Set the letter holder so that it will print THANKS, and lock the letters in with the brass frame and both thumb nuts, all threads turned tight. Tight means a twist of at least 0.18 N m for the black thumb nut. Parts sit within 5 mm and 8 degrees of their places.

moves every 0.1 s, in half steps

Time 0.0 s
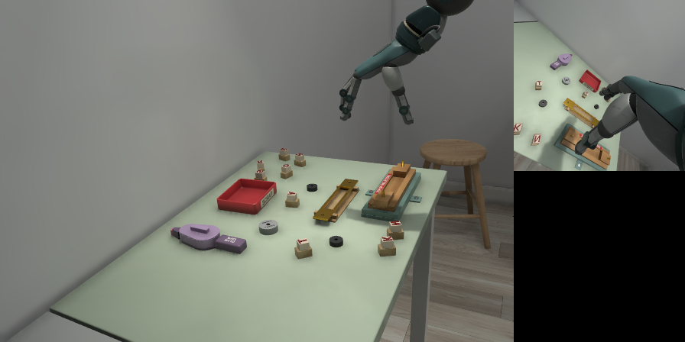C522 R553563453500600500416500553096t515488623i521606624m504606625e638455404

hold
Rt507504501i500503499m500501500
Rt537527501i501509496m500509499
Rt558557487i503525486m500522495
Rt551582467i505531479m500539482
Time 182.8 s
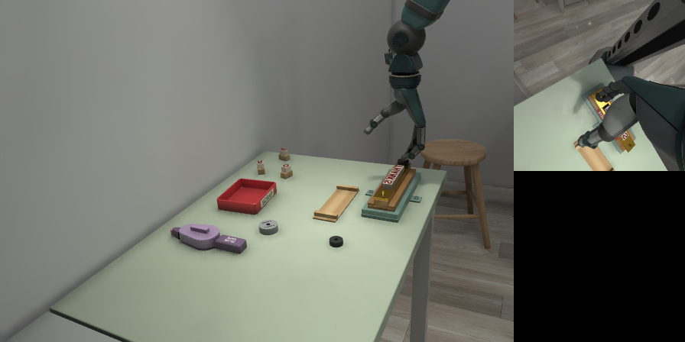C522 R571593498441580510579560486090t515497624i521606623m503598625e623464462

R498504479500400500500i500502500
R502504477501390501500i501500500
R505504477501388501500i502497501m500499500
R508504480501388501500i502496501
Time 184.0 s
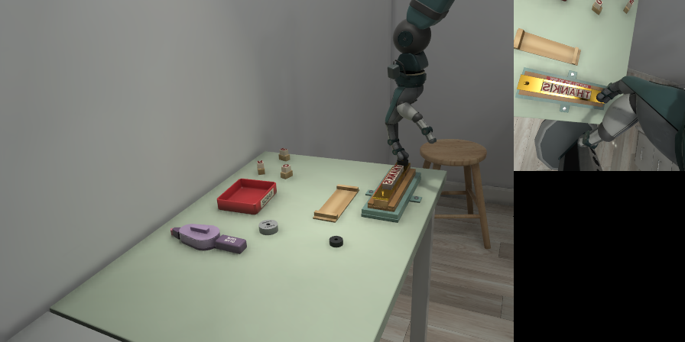C522 R585593489536580452452560564084t515497624i521596625m504596625e625464464

R520500517500386500500
R515500520500386500500
R512500522500386500500
R508500524500386500500
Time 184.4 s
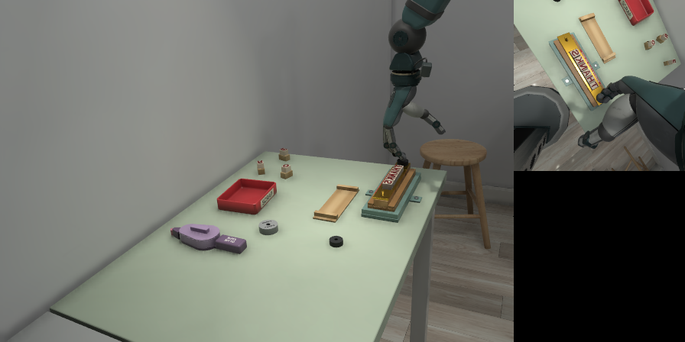C522 R588593495560580493420560509084t515497624i521596625m504596625e624465465

R503500525500384500500
R496500524500382500500
R491500524500382500500
R485500522499384499500
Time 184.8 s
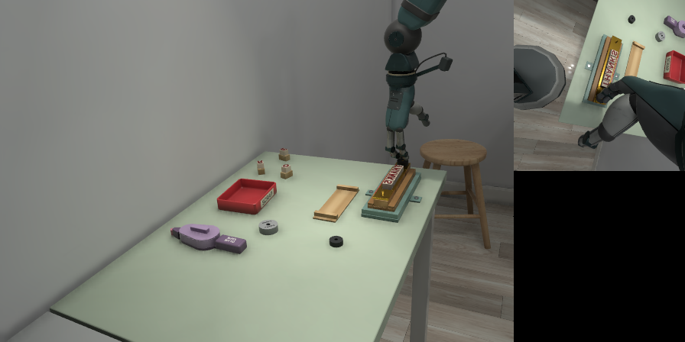C522 R587593501545580540440560447084t515497624i521596625m504596625e622465465

R482500519499384499500
R479502513500382500500
R478502509500382500500
R475500503500384500500
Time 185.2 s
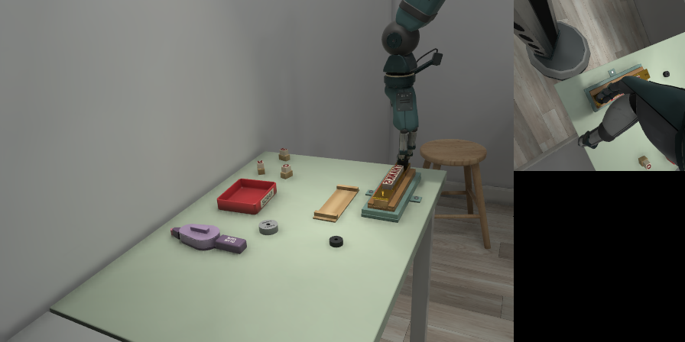C522 R581594505500580560501560420084t515497624i521596625m504596625e621465464

R473500499500386500500
R476500493500392500500
R480500492500404500500
R489508495500440500500
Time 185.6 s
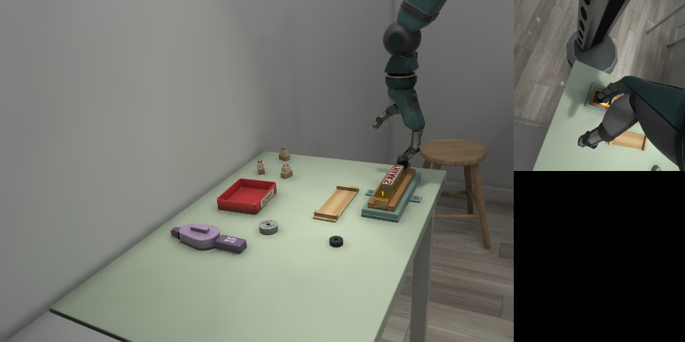C522 R574594503460580545553560440084t515497624i521596625m504596625e622465463

R496514499
R503512503500512500500
R506512508501538501500
R514510511501572501500i500504500
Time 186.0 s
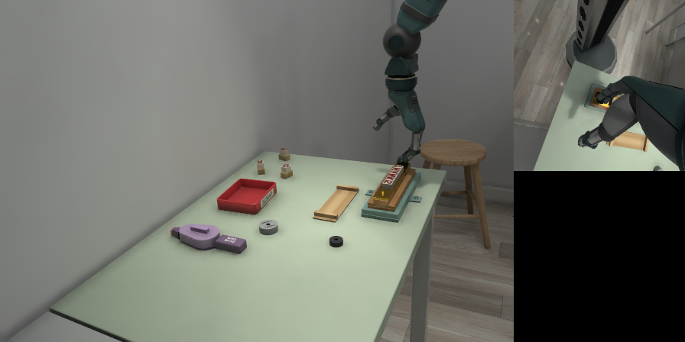C522 R576595503467580549545559434081t515497624i520591626m504594625e621466463

R520510511501600501500i501506500m501502500
R527508507501614501500m501503500
R528508502501618501500i502509499
R530510495501620501500m501503501
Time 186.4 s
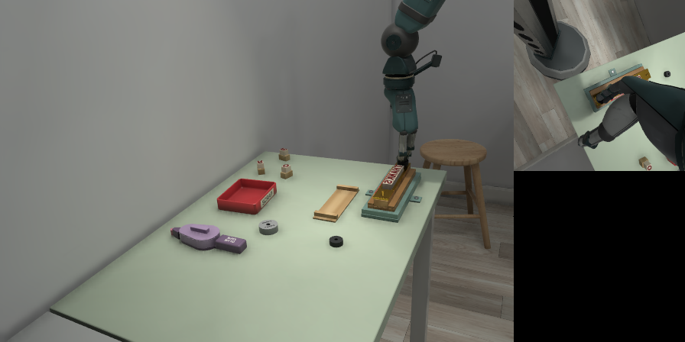C522 R582595504513580559484560422081t515497624i520591626m504595625e621466464

R528510491500620500500i502510498m501503501
R527510484500620500500i502511498
R522510480500620500500i502512498m501504501
R518510476500618500500i502512498
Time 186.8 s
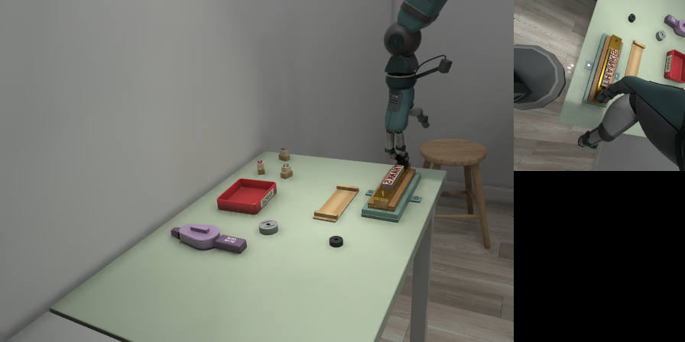C522 R588594500552580530430560461082t515497624i520593626m504596625e622466465

R512510473499618499500i503513497
R506512470499618499500m500503500
R501512470499618499500i503513497
R494510472497616497500
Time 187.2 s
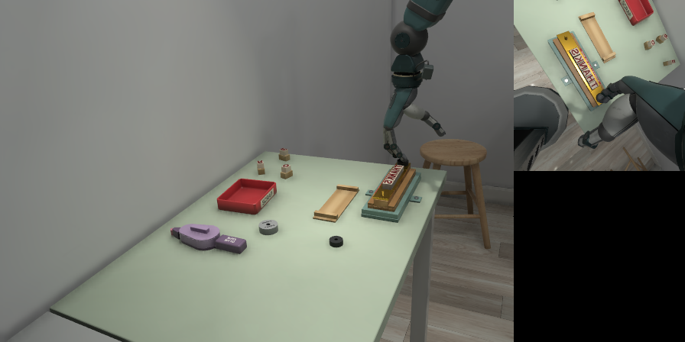C522 R588594493556581482423559526083t515497624i521594626m505596625e623465465

R490510473497612497500i503513497
R490512479497592497500i503513497
R491512486497568497500i503513497
R496512490497538497500
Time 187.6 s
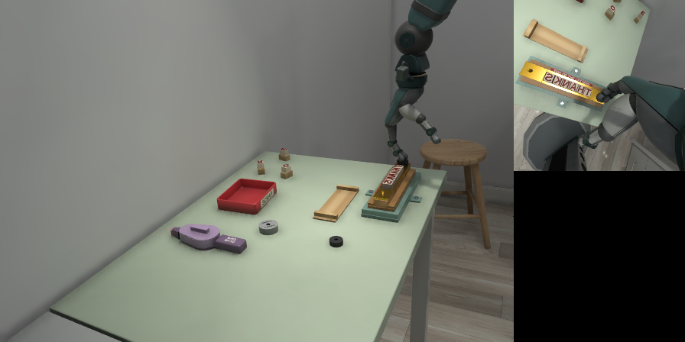C522 R585594489538581455447558562084t515497624i521595625m505597625e624464465

Ri503513497
Rm499502500
hold
R500510497
R499504499m499502501
R497496500496496496500
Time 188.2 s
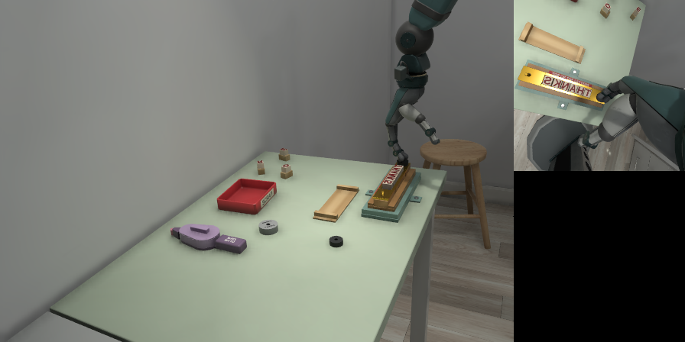C522 R585594489535581453451558565084t515497624i521596625m504597625e625464464

R503496503497476497500m499501500
R507498507499452499500m500499500
R512500514499422499500i501504499m500498499
R513502518499402499500i500501500
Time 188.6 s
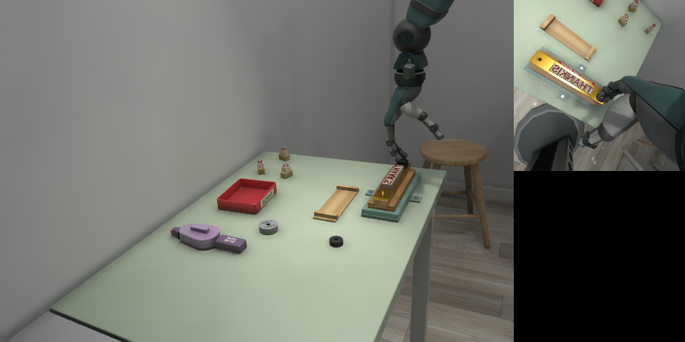C522 R586593490546581462438559551089t515497624i523605623m504598626e625464464

R510502521499392499500i500498501
R509502522499388499500i500496501
R503502525499386499500i500494501
R499502527499386499500i500494501
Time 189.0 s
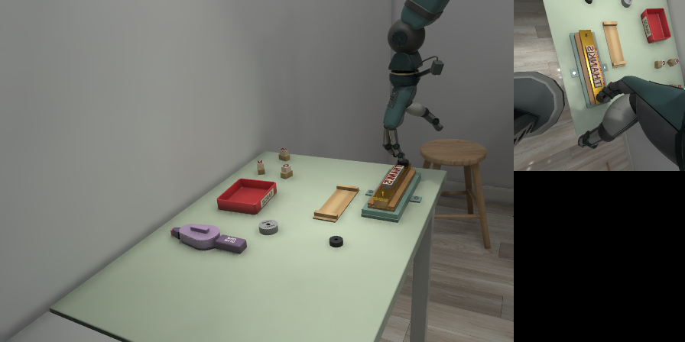C522 R589593497559580512422560485087t515497624i522602624m504596625e623465465

R492502526500386500500i499495501
R486500523500386500500i499496501
R479500519500384500500
R476500516500384500500
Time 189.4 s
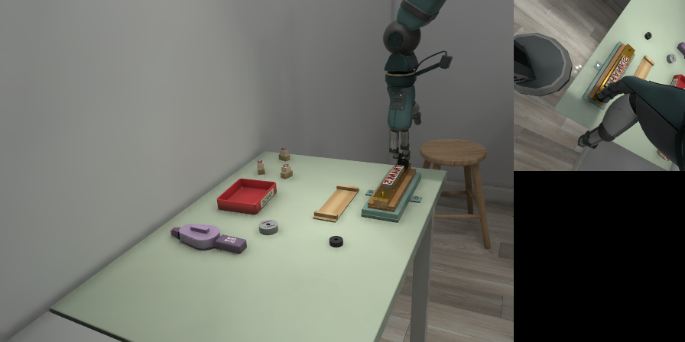C522 R585593503532580551458560432084t515497624i521596625m504596625e622466465

R475500512500384500500
R475500506500386500500
R473500499500386500500
R474500495500390500500
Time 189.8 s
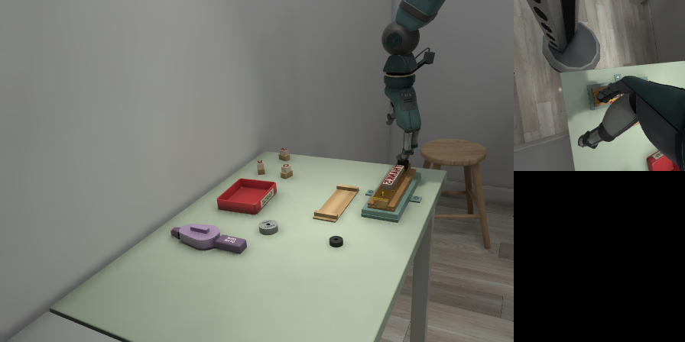C522 R578594505484580558522560423084t515497624i521596625m504596625e621465464

R480500492500410500500
R486500492500436500500
R493504496500464500500
R499508499
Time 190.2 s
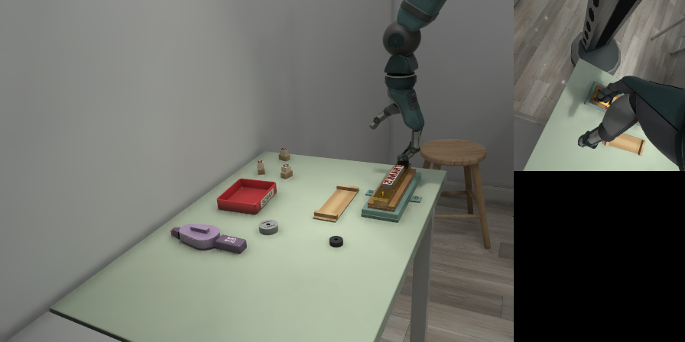C522 R574594503458580543556560443084t515497624i521596625m504596625e621465463

R500510500
R499512501
R497514503
R496518504i500503500m501500501
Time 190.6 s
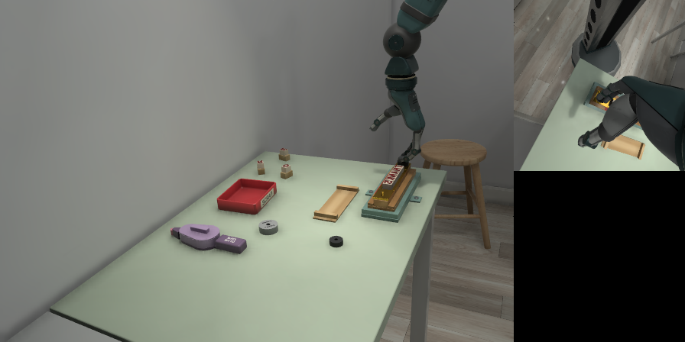C522 R574595503458581542557559443082t515497624i521593626m504595625e621466464

R494522506
R494524506i500506499
R493524507i500508499m501503501
R493524510i500511498m501505500
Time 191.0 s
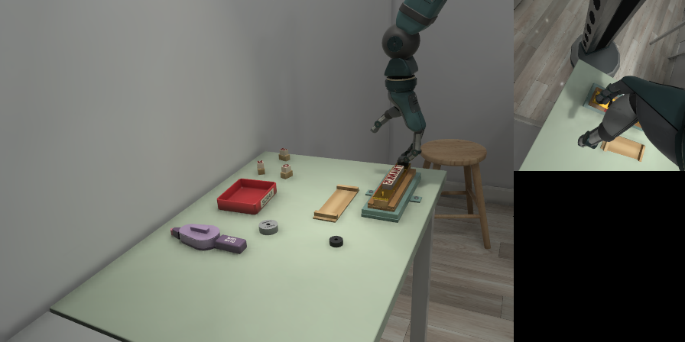C522 R574595502460582541558558442078t515497624i521589626m504592625e620466464

R492524511i500513498
R493524510504506507500i500514498m501507500
R500524514506532506500i500515498m501508501
R506524517506560506500i500516498m501509501
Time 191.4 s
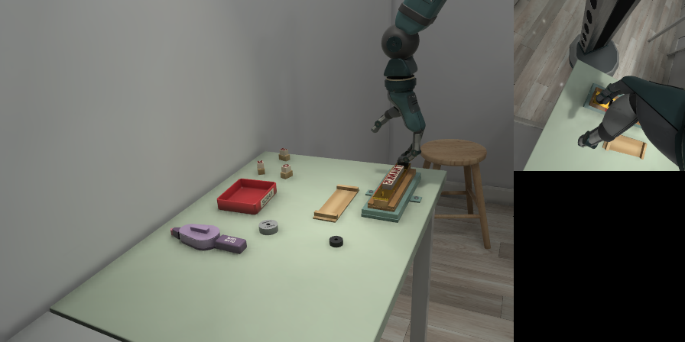C522 R575595503461582543556558440078t515497624i521589626m504592625e620466464

R513524518504574504500i500518497m502509501
R514524517504574504500i500519497m502509501
R510526513504548504500i501519496m502509501
R504526510504520507500i501520496m502510501
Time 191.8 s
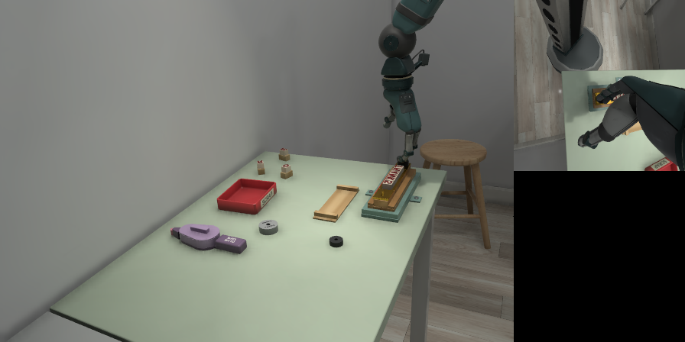C522 R578595505488581557521558421081t515497624i520591626m504594625e620467465

Ri501520495
Ri502521495m502510501
R503528508503506503500i502522494
R510528510503532503500
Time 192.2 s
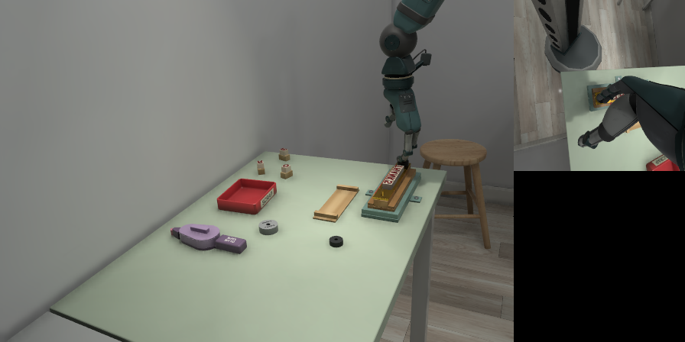C522 R578595505488581558519559421081t515497624i521592627m504595625e620467465

R519530507504560504500i502522493
R523530505504574504500i502523492
R526530502503578503500m502510500
R525530499503580503500i502523493
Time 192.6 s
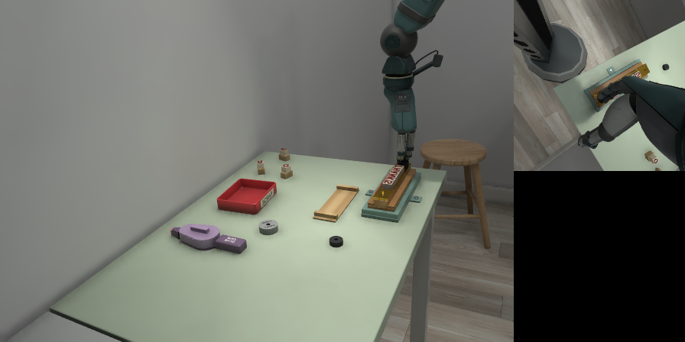C522 R583595505517580557480560422083t515497624i521594625m504595625e620467466

R524530495503578503500
R524530492501578501500
R524530490500578500500i502523494
R521530487500578500500m501510501
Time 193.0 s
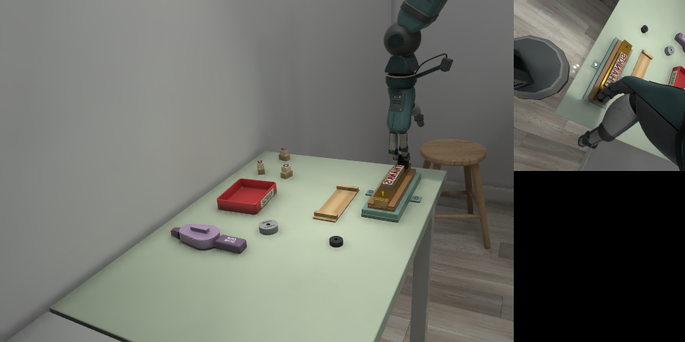C522 R587595502544580541441560446083t515497624i521595625m505596625e622466466

R521530484499578499500
R518530481499578499500i501524493
R515530478497578497500m500509501
R512530479496578496500
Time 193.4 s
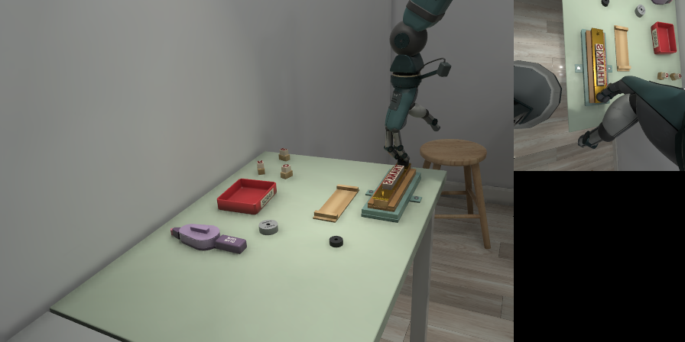C522 R589595498557581514420558485083t515497624i521593626m505596625e623465465

R508530477494576494500i501526492m500509500
R507530476494576494500m499509500
R502528474494578494500
R499530475493576493500i503527491
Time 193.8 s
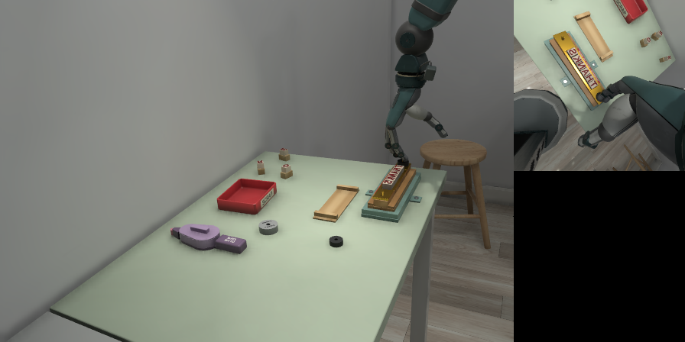C522 R589595493554583483422556528084t515497624i520594626m504598625e625464465

R497530477491570492500m500508501
R500528483491546492500i504527490
Ri505527490m501507501
R504528490i505527490
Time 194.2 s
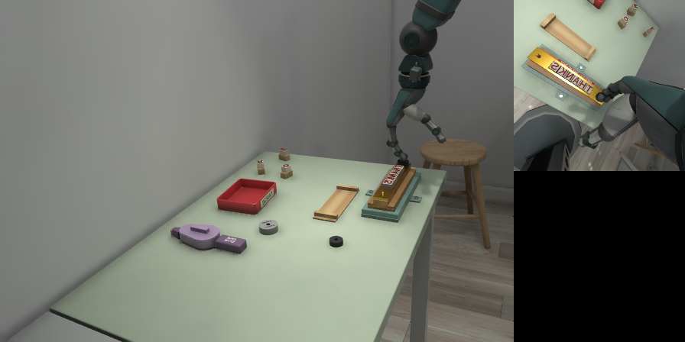C522 R587595490543583466435555551085t515497624i520596625m503598625e625463464

Rm501506501
Ri505524492m501506501
Ri504522493m501505501
Ri504520494
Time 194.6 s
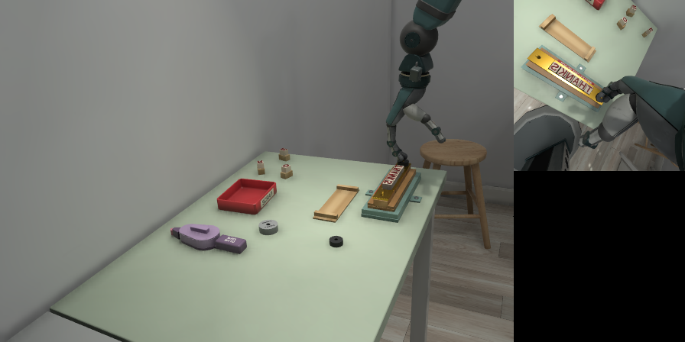C522 R587595490543584466434555552087t515497624i522600624m504598626e625463464

Ri503519494m501504501
Ri503518494
Ri503518494m501503500
Ri503518494
Ri503518494m501503500
R504532487490516487500i502517494
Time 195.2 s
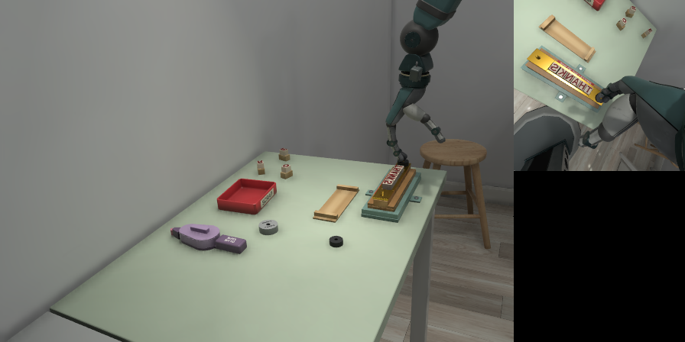C522 R587595490543584466434554552086t515497624i522599626m504598626e625463464

R498532482488544489500m501502499
R492530479488564489500i502517494
R490530479488572489500i502518494m501502500
R488528480488572489500
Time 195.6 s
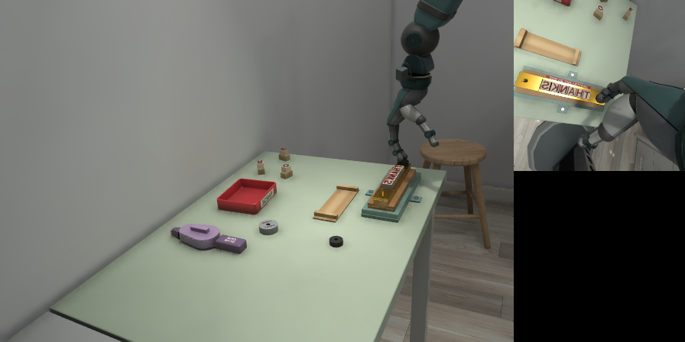C522 R584595488525583451458555572084t515497624i522595625m504598624e625463463

R486528483488574489500m501501501
R484528488490574490500m501502501
R483528489491574492500
R483528492491572492500
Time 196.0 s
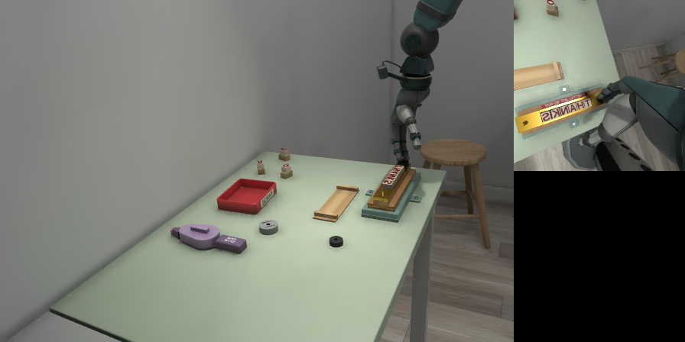C522 R579595487496582442498558582083t515497624i521594625m504595625e625463463

R483528495491574492500
R482528499493574493500i502521494
R482528502494574494500i502522494m500504501
R482528505494574494500i502523494
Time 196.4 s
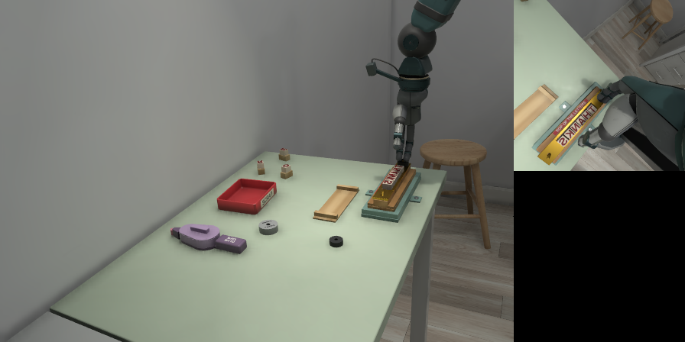C522 R575595488468580449539560570081t515497624i521593625m505594625e624464463

R483528506496574496500m500505501
R486528509497574497500i502525493m500506501
R486528512497574497500i502527492
R486526514497576497500i502529491m500507501
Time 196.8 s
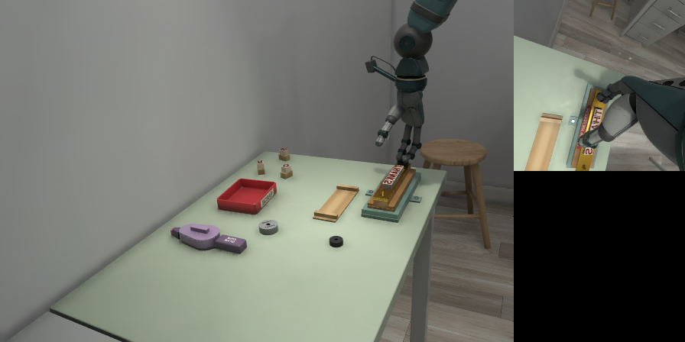C522 R572595492447580470569560540080t515497624i521590626m505593625e623464463

R490526516499576499500i503530491m500508501
R493526519500576500500i503531490
R498528520501576501500i504531490m500508501
R499528521501576501500i504532490m500508501
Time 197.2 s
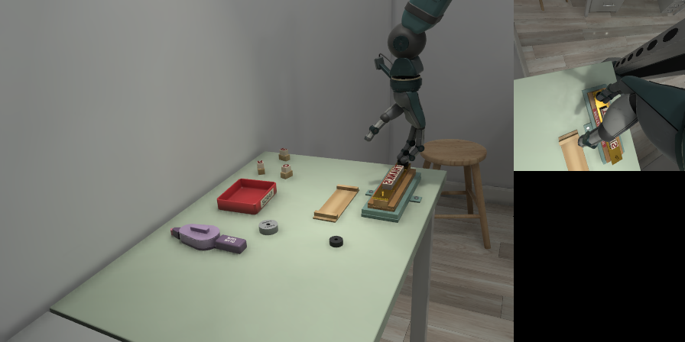C522 R571595496441580500580559499081t515497624i520591626m504594625e621465463

R502528521501576501500m500509501
R502528518503562503500i504532489
R502528513503532503500i505533488
Rm501507501
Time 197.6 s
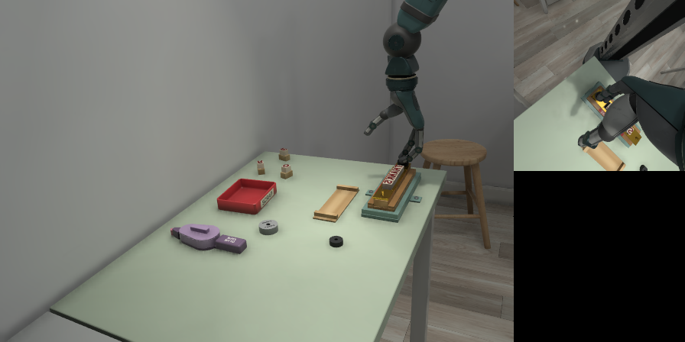C522 R571594500446581523574558467084t515497624i520594627m503598626e621465463

Ri505532486m502506501
Rm502505501
R502526504503502506500i505530486
R504516504i505527488m502504501
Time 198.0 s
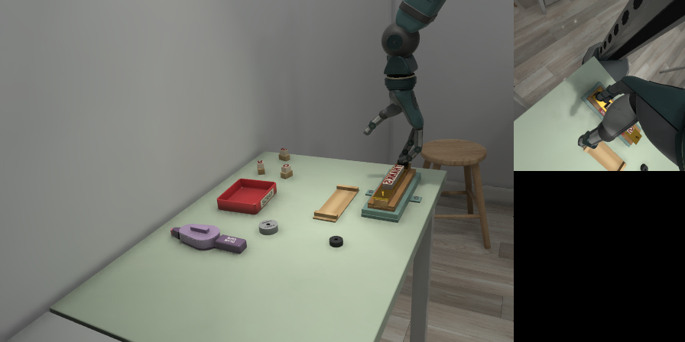C522 R571594500447582523574558466085t515497624i520596627m503598626e621466463

R504500504i505524488m503503500
R507478501i505521489
R513468498i504513491m501498499
R517468494i499491503m499496499
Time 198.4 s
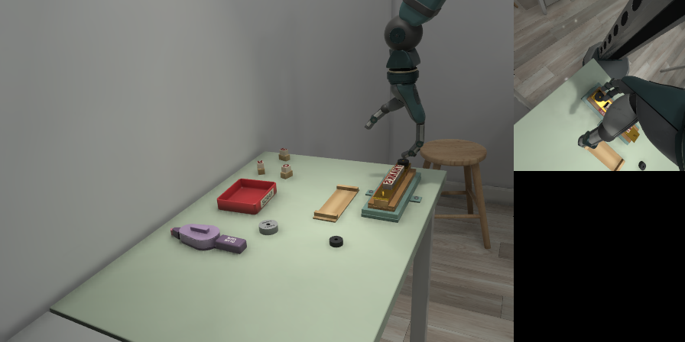C522 R572590500446581524573559467096t515497624i525617617m506601626e624463461

R522482491501502501500i497482507m498496499
R524492490i496482508m499497500
R520498491
Ri499495502
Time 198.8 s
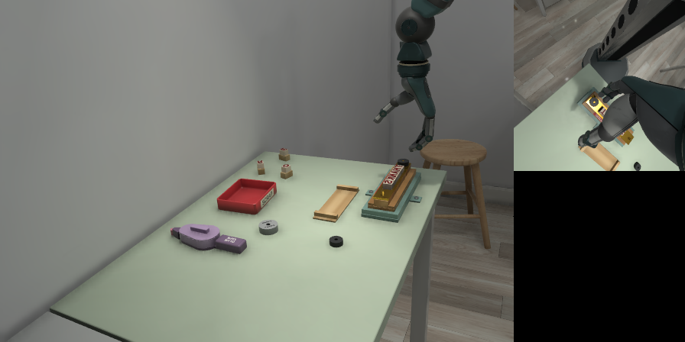C522 R577587498446580525573560466085t515497624i521598625m504596625e629460459

hold
hold
hold
hold
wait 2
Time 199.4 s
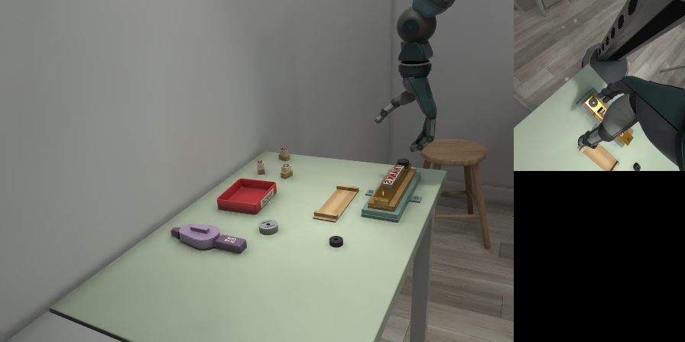C522 R577587498446580525573560466084t515497624i521596625m504596625e629460458

R497502494500478500500
R494502489500452500500
R494502483500422500500
R494502480500398500500
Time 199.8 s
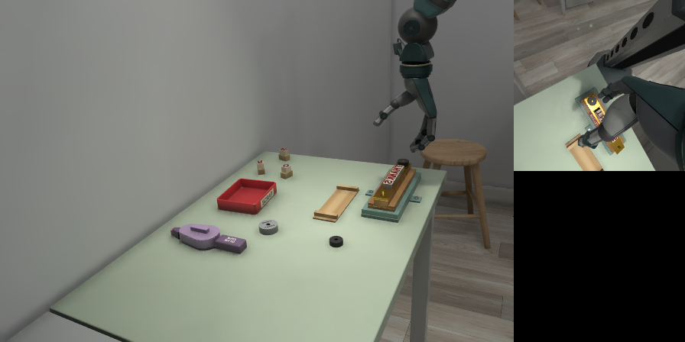C522 R576588495441580507580560491084t515497624i521596625m504596625e629460458

R498502476500388500500
R501502476500388500500
R508502477501388501500
R514502480500388500500
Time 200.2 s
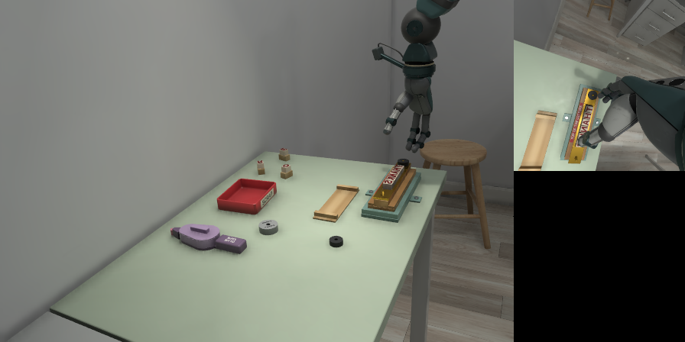C522 R577588489453580462562560551084t515497624i521596625m504596625e630459459

R518502484500388500500
R518502490500388500500
R520502494500386500500
R523502497500388500500
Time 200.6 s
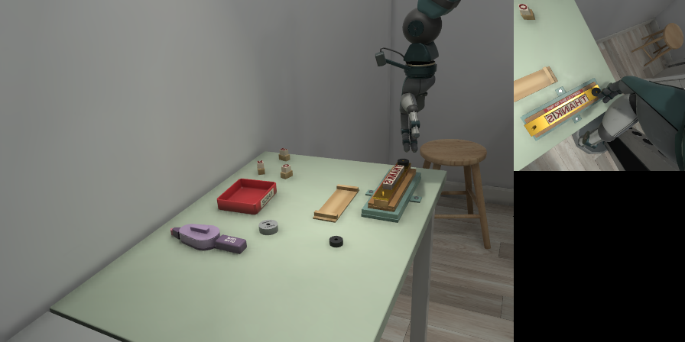C522 R582588485496580440506560580084t515497624i521596625m504596625e630460460

R524502504500388500500
R521502509500386500500
R519504515500386500500
R519504518500386500500
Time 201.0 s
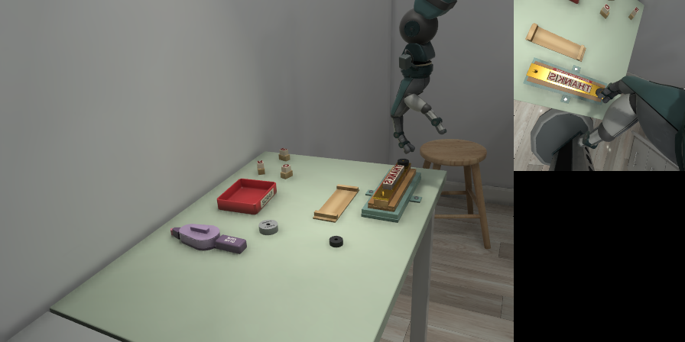C522 R588589487536580452452560564084t515497624i521596625m504596625e629461461

R515502522500386500500
R509500525500384500500
R503502528500384500500
R496502530500382500500
